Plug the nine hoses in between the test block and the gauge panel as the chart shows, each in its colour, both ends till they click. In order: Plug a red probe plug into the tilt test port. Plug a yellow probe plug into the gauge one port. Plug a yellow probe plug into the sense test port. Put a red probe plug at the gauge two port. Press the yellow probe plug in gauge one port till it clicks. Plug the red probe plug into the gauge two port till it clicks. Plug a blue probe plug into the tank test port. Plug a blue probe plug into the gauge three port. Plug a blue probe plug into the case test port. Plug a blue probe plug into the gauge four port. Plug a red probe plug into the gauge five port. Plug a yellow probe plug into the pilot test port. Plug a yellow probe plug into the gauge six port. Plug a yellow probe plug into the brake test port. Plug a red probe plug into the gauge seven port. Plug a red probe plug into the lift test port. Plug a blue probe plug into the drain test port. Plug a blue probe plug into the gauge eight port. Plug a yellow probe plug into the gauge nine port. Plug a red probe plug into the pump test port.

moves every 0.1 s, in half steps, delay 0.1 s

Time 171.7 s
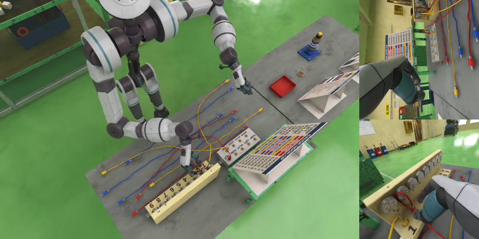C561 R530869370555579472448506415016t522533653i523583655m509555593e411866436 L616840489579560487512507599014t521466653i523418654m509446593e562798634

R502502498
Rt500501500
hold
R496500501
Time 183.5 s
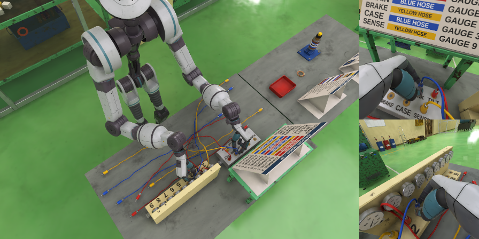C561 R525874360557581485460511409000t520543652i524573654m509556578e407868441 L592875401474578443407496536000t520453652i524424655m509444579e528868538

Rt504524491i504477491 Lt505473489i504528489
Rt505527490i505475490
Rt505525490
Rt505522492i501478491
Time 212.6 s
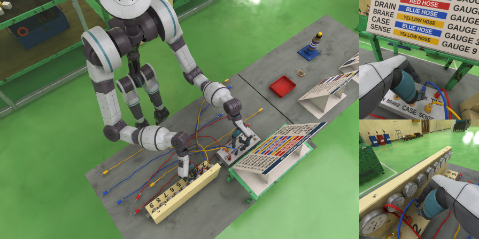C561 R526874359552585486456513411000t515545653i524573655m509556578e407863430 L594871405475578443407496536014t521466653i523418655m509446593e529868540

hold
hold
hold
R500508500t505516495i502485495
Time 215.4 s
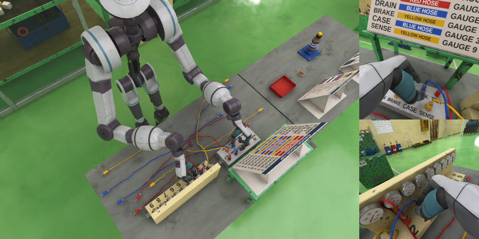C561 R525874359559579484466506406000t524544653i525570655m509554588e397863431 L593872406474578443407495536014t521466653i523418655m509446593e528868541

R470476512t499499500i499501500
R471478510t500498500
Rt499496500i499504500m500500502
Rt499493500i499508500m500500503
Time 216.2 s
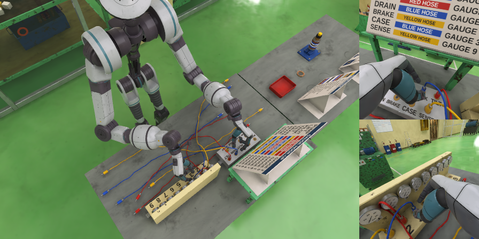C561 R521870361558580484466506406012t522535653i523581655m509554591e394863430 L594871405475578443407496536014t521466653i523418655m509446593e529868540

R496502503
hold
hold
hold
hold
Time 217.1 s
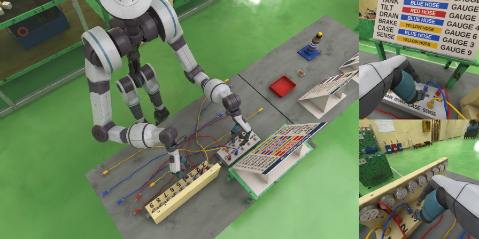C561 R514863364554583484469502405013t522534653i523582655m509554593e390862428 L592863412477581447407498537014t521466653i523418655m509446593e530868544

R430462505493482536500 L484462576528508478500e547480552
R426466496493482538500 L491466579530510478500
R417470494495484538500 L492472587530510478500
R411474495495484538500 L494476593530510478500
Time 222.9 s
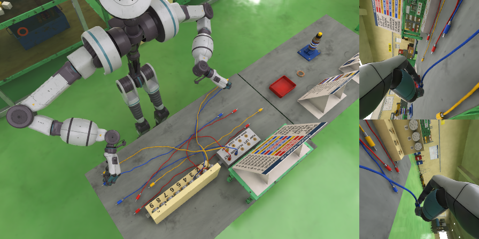C561 R405858350450569448552476418000t520545652i524574654m509556579e312783409 L589872522560570538435515575001t521457652i524426654m509445579e546817636

R551400521496510468500 L507444433478496510500t501492498i501508498
R568406505496508468500 L510446427478496510500
R578414495498508468500e522548488 L511450420478496512500
R582418492498506468500t505517494i501482493 L511452418476496513500
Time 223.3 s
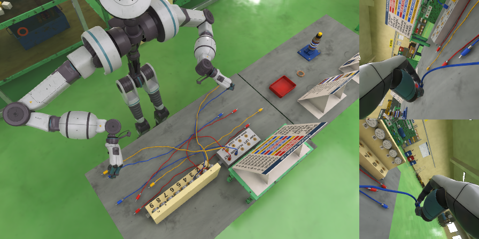C561 R417838353463578449541464416000t520545652i526574654m509556579e313777407 L590861508553580529431521569001t521457652i524426654m509444578e548825628

R586422491498506468500t505510497i500489496m500501499 L505456422476496513500e512548437
R591428497498506468500t504508498i499491498 L496458427476496513500t501490497i502509497
R594432502499506465500t504507498i500492498 L491460431474498515500t501491498
R595440508499506464500t503510497i501490497 L487464431472498516500i501508498
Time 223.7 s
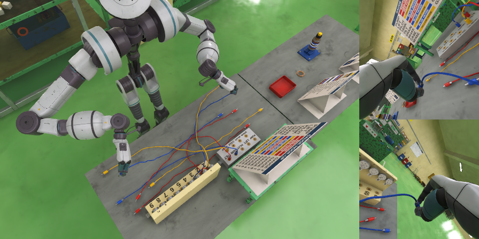C561 R435823352480584450527455415001t521544652i524574654m509556578e321794404 L590852492545588517427526563001t521457652i524426654m509444578e550836614

R598442514501506461500t503513496i502487496 L483464432471496518500t501490497i501509498
R600450521503504461500t503516495i502485495m500499501e605588476 L479468433471496518500t501489497
R597460528505504460500t504518494i503483494e606578479 L473472436471496520500t501491497i501508497
R592472535505506460500t503515495i502485495e604576490 L468480439472496522500t501490497i501510497
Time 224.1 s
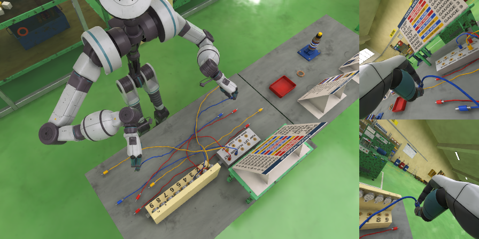C561 R456812356501588452511452413000t521544652i524574654m509556578e341814399 L586846478534594500422528556001t521456652i524426655m509444578e549846600

R588484542508506460500t504517494i503483494e602576503 L463484444470496524500t501491497i501508497
R584496547511504461500t504520493i504480493e594574512 L461492448470496524500t501490497i501509497
R577514550513506463500t504521492i504479492e582574525 L459502457470496526500t502488496i502512496
R569526552515506462500t504518494i503482493e570572537 L458506463470496526500t502490497i502509497
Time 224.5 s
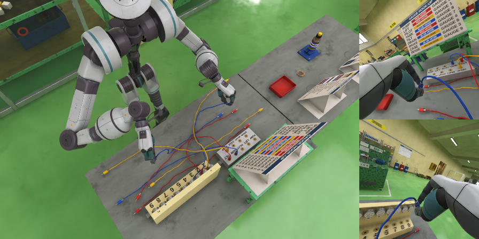C561 R475809364523587457495457410000t521544652i525574654m509555579e362829399 L578843465518597481416525548001t521456652i524426654m509444578e543855589

R557542552517508464500t503516495i501484494e551572551 L458512472471496528500
R549558552520508466500t504514496i501486495e533574563 L459524477473494530500
R543572543522508465500t504516494i502484494e516570570 L478528470473494530500t501491498i501508498
R538586527522508467500t504515495i502487495e503564577 L498534456474494532500
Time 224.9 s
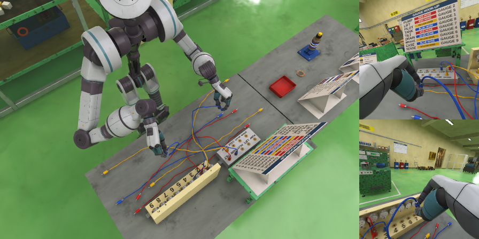C561 R487818375543584466481472406000t520544652i524573654m509556579e373844408 L569846459500593463410516541001t521456652i525426654m509444578e531863586

R539596503523510471500t504512496i502490496m500501499e496556574 L524540436475494529500t501490497i501509497
R543596479521510473500t503508498i501493498e500546565 L544540424479492527500t502488496i502512496
R545598457520510476500t503510497i501490497e504536552 L558542420480492524500t502485495i502515495
R542600443519510480500t503513496i502487496e510528541 L562544423484494523500t502483494i502517495
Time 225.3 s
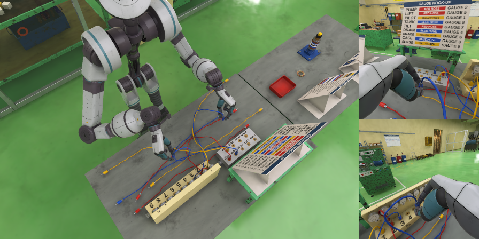C561 R496837375557578476471492405001t521544652i524574654m509556578e374855423 L574854445484584448406503535000t521456652i525426654m509444578e523868578

R538590434516508489500t503515495i502484495m500499501e516514519 L567536426491496516500t503481493i503519493
R531588431512504498500t503518494i503482494e521504502 L570532431t503479492i503521492
R526582432509502504500t503520493i503480493e519500492 L566534440501498504500
R521574441507500505500t504521492i504480492e520500490 L558532450503498504500t504477492i504522492
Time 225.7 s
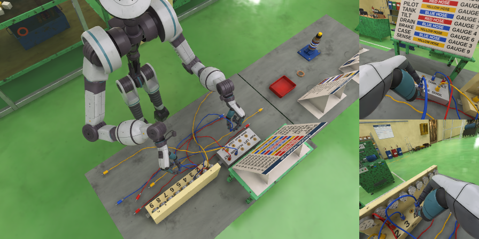C561 R504855362561577482466504406000t521544652i524574654m509555579e377859427 L587861430476579444406495533000t520455652i524427654m509444578e527869564

R518548456505500503500t504522492i504479492e518496490 L543518461i504522492
R508534470503500504500 L530514476
R503514485 L514506489
hold
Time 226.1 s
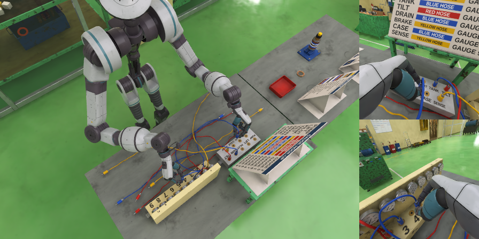C561 R507865354559579484466507406000t521545652i525574654m509555579e381859426 L595865423475579444406493533000t520455652i525426655m509444578e532867556

Rt503515495i501485495m500501499 Lt503484494i502516494
Rt503508498i500491498 Lt503491497i501509497
hold
hold
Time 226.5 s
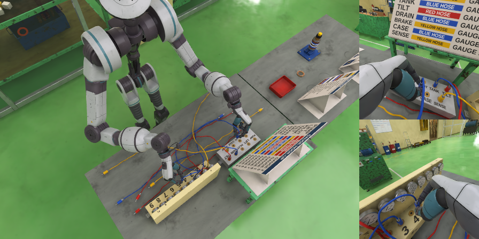C561 R507865354559579484466506406001t521544652i524574655m509556578e381859426 L595865423476579444406494532000t520456652i524426655m509444578e532867556

hold
R498500500
hold
hold
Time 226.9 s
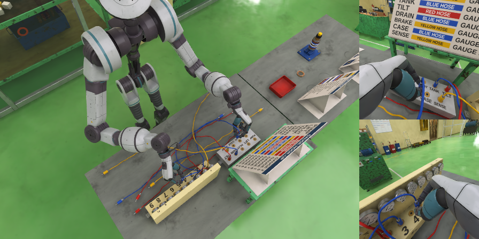C561 R507865354559580484466506406001t522544652i524574655m509556578e381859426 L595865423476579444406494532000t521456652i524426655m509444578e532867556

hold
hold
R510502498498496500500 L494502491500486500500
R520504496496492499500t501510497m500500501 L486504482500472500500
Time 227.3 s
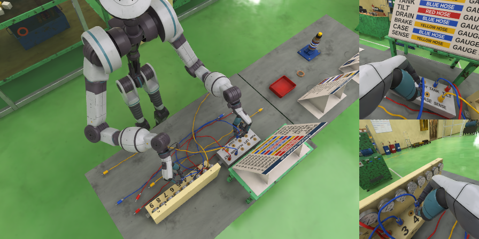C561 R507865354559580484466506406001t522544652i524574655m509556578e381859426 L595865423476579444405494532000t521456652i524426655m509444578e532867556

R523506493494490499500 L477506476500466498500t502489497i501510497
R521506492492490500500t501511497i502490497 L479506476500464498500t503486496i502513496e440520455
R523506493492492500500t501509497i501491497 L479506478500464498500t503484495i502515495e458514463
R524506495491492498500 L482506479500466498500t504481493i503518494e476506472
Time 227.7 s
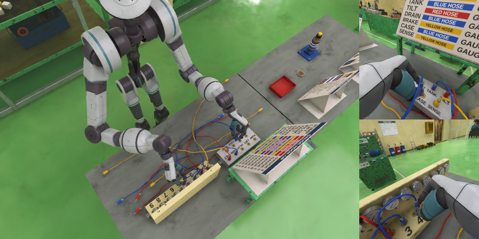C561 R511867353560579485473502404001t521544652i524574655m509556579e382858425 L592866418490579439401494509000t521456652i524426655m509444578e521871548

R522514498494492499500i501491497 L484514481500470498500t503480493i503522492e484504481
R516520497496494499500t502511497i502490497 L489518484500476498500t503478492i504524491e489502486
R508526498498496498500t502509497i502491497 L492526491t503481493i504521492e498500500
R502526500 L495526497500496500500t502488496i502514495e509498513
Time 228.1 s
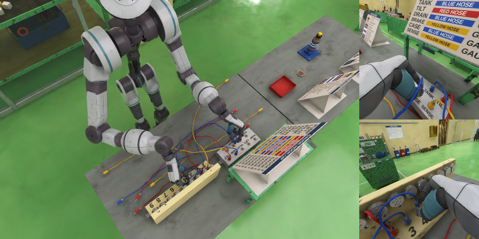C561 R516870352561578484477498403001t521544652i524574655m509556579e383858424 L590869415502579438401495490000t520455652i524427655m509444578e518872543

R500512500i501491497 L500514500t502491498i501510497e512498512
Le507500507
hold
R500498498 Li502511497
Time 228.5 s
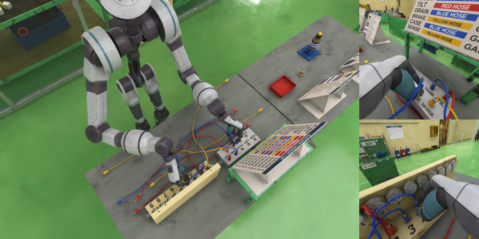C561 R516872352561578484478498403001t521544652i524574655m509556579e382859425 L589872415503578438401496490001t520456653i524427655m509444578e519872545

hold
hold
hold
hold
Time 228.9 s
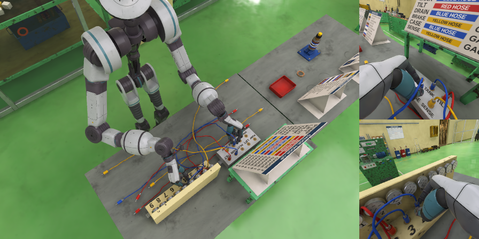C561 R515872352561578484478498403001t521544652i524574655m509556579e382859425 L589872415503578438401496490001t520457653i524427655m509444578e519872545

R500500500500500502500 L500502500506498501500
R500504500501502504500 L500504500511496504500
R502506500 L500506500t502488496i501513496
R502510500 L502508500504498501500t502489497i501511497
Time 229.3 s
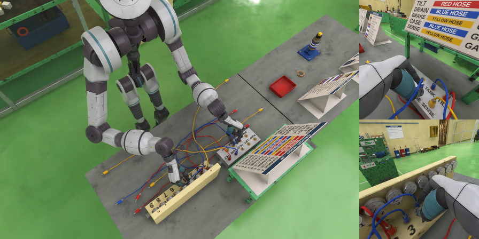C561 R515873352560579484477498403001t521544652i524574655m509556579e383859425 L589872415503581441401494488001t520457653i524427655m509444578e520872543

R500510500 L502510500
R498510502 L500508500502500500500
Lt502488497i502512496
hold
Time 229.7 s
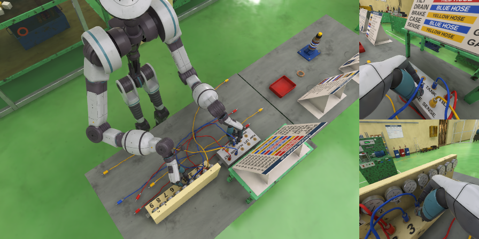C561 R515875352560579484477498403001t521544652i524574655m509556579e383859426 L590874415503582443401495487001t520457653i524427655m509444578e519872542

hold
hold
R500504500t501511497i502489497 L500506500t502486496i502514496
R500510500t501512497i502488496 L500510500i502514495
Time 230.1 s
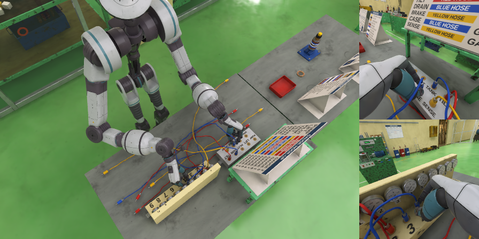C561 R516875352560579484477498403001t521544652i524574655m509556579e383859426 L590874415503582443401495487000t520457653i524427655m509444578e519872543

R502514500502500500500 L500512500t503485495
R502514500t501509497i501491497 L500514500t503484495i503516495
Rt500503499i500497499 L500510498t502489496i502511496m500500502
R502502498t500499500i500501500 Lt501498499i500502499m500501509
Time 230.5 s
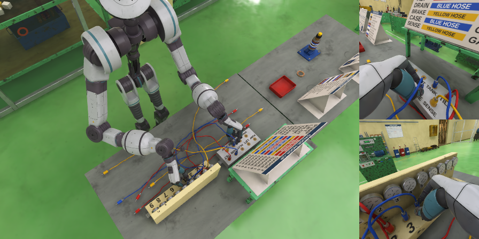C561 R516877352560579485477498403001t521544652i524574655m509556579e383860426 L590876415503582443401495487000t521456653i524428655m509444578e519872543

R502496500 L500498498t501504500i499496500m500500509
R502492500500502500500t500499500i500501500 L500492498t501504500i499495500m500501511
R504476497508512500500t500499500e525498493 L501478496t501504500i499495500
R507462497516520499500t501500500i500498499m500498514e547500491 L502466491t500498500i500501500m500500505
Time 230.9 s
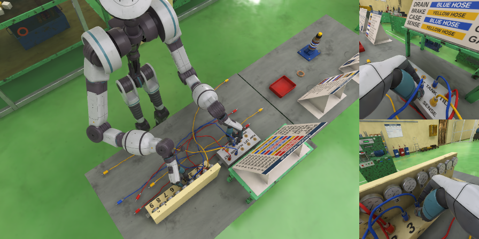C561 R516876352560579484476499403004t521542652i524576655m509556579e383860426 L590876415503582443401495487005t521460653i524424655m509446590e519872543

R507470497514516499500t502506499i501493498m500498512 L503474493t500495500i500504500
Rt502512497i502487496m500499506
Rt502518494i503482494m500500496 L498504500t500495500i501505500
R498498500i502485495m500500496 Lt500496500i501505500
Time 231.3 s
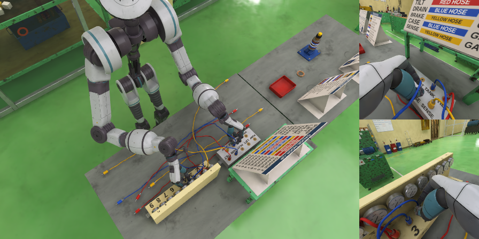C561 R517872352559580485467507406000t522546652i525571653m509554589e389860426 L590872414503582443401495487000t521457653i524427655m509445593e520871541

Rt501509497i501492497m500500496 L500502500t500496500
R500504500t502512496i502489496m500500496 L500506500t501495498i501505498
R500516500t501509497i501491497 L500518500t502483494i503517494m500501497e504498511
R500530502m500500496 L500530500t503472489i505527488m500501496e514496522
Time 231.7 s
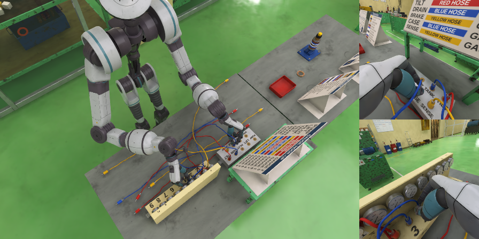C561 R517872352559580485467506406000t522546652i525570653m509554583e390860425 L590872414503582443401495487000t522455653i525429655m509445593e520871541

R500540502t501511497i502490497 L500540502t503470488i505530487e512498522
R500548502t501514496i502487496m500501497 L500548500m500500496e501504518
R502542500t501517494i503485494 L501540496m500500496
R504536499t500518494i502484494m500501499 L501536496i505528488
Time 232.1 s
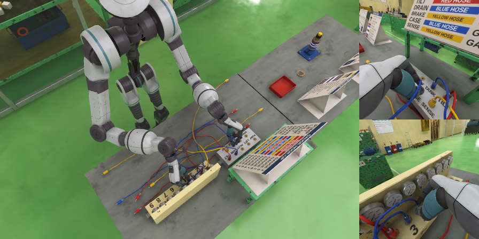C561 R516874352560579484467505406000t524546652i525569653m509555579e389860427 L590874415504581441401496488000t523454653i525432654m509446588e522870544

R506518499t499511496i501491496m500500503 L501518494t501480492i503518492m500501500
R504496499t497498499i499503500m500498508 L502498498t499498498i500501498m500500505
R487482505t496490501i497512502m500499509 L499484515t498510500i498488500m500500507
R469472510t496488501i497513502m500500508e473494495 L498472531t497513500i496486500
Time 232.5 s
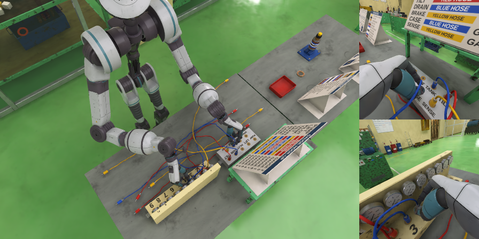C561 R516874352559579485467506406000t524545652i526571653m509554584e389861427 L590874415503582443401495487000t524455653i526430654m509447589e522871544

R471470510t498488502i497512502m500501507e475490495 L496470531t497513501i497486501
R485478507t500495501i499504501m500499504e489490496 Lt499506500i499494500
Rm500500503e498496500 Lt500501500i500500501
Rt500501500i500498500 Li500502500
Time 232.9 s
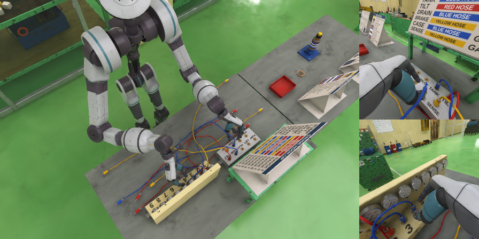C561 R511869354559579485467506406015t521533653i523584655m509554592e385860426 L589870420503582442401495487015t521467653i523416655m509446593e522871547

L502504498
hold
hold
R496506503 L497504505
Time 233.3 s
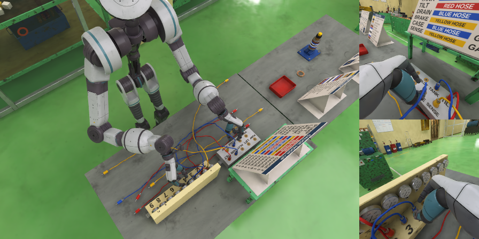C561 R511870354559580485467506406014t521534653i523582655m509554593e385860426 L589870419503582443401495487014t522466653i523418655m509446593e523871547

L498506502
hold
hold
hold
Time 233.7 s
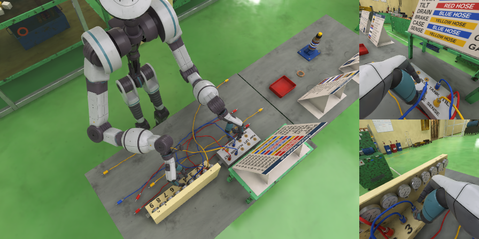C561 R511870354559580485467506406014t521534653i523582655m509554593e384860427 L589870420503582443401495487014t522466653i523418655m509446593e522871547

R498504502
R487488509501498504500 L493488518504502499500
R469458518499494506500 L482458544509506496500e518494531
R457438519496490511500 L476438566517510491500e533488543
R454444513493484518500 L478442574526516487500e546482546
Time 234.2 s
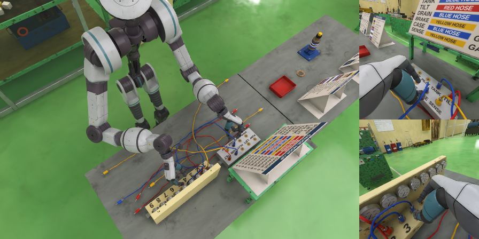C561 R509867355557581486469505405014t521534653i523582655m509554593e382859426 L588867423503583445401496489014t522466653i523418655m509446593e524871549

R454460503494480524500 L484458574532518486500e552478549
R454466493494478524500 L491466577534518485500e555472554
R454470484494476524500 L494470585534520485500e553470563
R451476481494476524500 L494476593534520485500e553468573
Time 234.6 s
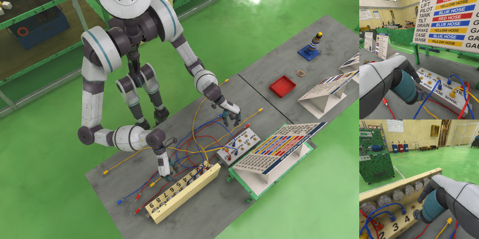C561 R499857356548587488480497402014t521534653i523582655m509554593e373852418 L584857439507592461400508500014t522466653i523418655m509446593e533866560

R446478476494478524500 L495480599534520485500e550462582
R446480472492478522500 L495482603534518485500e548456589
R447484468492478522500 L500484604534518485500
R446494466494478524500 L500494606534520485500
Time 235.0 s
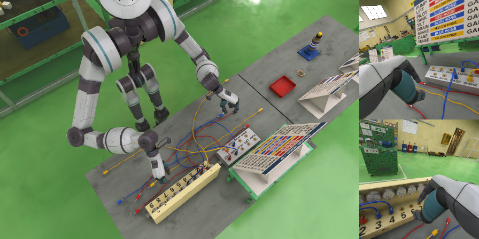C561 R488852352535593489497490401014t521534653i523582655m509554593e362841410 L583852459514597480403517516014t522466653i523418655m509446593e543859576

R447496459494478522500 L506498605534520485500
R447498457494478522500e446440476 L510502602534518485500e537428607
R447506457494478522500e449442477 L516508595534518485500
R448508455492478522500e453444481 L525510585533518483500
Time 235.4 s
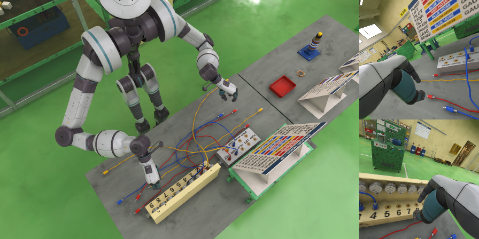C561 R477851344521597489515486402014t521534653i523582655m509554593e352830405 L585851481524597500408522533014t522466653i523418655m509446593e549847597

R448514453492478522500 L531516575533518483500
R450514453492480522500 L533518573533518483500
R452522454494480522500 L527524574532518486500
R455524456494478522500 L521526577532518486500
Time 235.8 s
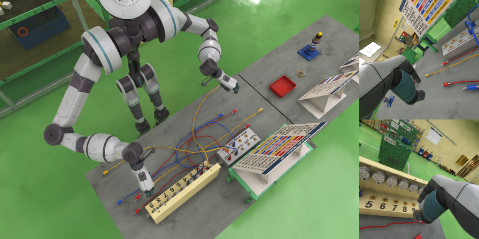C561 R466853335508599486531484406014t521534653i523582655m509554593e343820402 L591854498536591518416523549014t522466653i523418655m509446593e556830615

R457526457492478522500 L518530580531518484500e519396568
R457530457492478522500 L512534583533518483500
R462536463494478522500 L503538587531518484500
R467538466494480522500 L493542589532516486500
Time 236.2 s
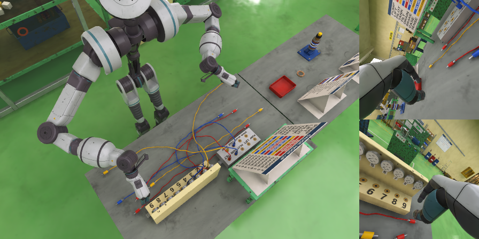C561 R456859326495598481548486413014t521534653i523582655m509554593e338813401 L595859515549581532426519565014t522466653i523418655m509446593e559810629

R474540470492480520500 L483544591530516486500e515404534
R476542472492482520500 L477546592528516486500e516410521
R477548476493484518500 L474550587526514487500e512432518
R482554481496488513500 L478556574520510490500
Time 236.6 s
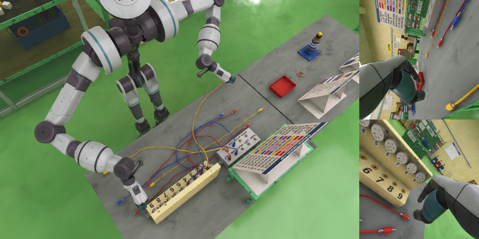C561 R450866319484595475561490422014t521534653i523582655m509554593e337811400 L593867533562568540437512576014t522466653i523418655m509446593e562789637

R487554486497492507500 L486554554513504495500
R492544489498496502500 L494546532
R495532495 L499532515502500500500
L501518506
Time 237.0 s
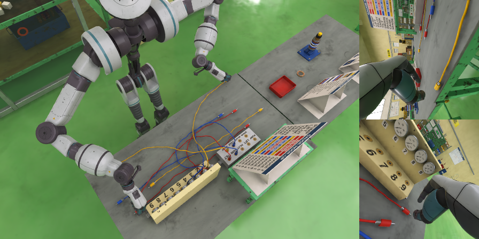C561 R447876315479594472566492426014t521534653i523582655m509554593e338813400 L590877545567561544441507580014t522466653i523418655m509446593e560787640

R500506500
hold
hold
hold
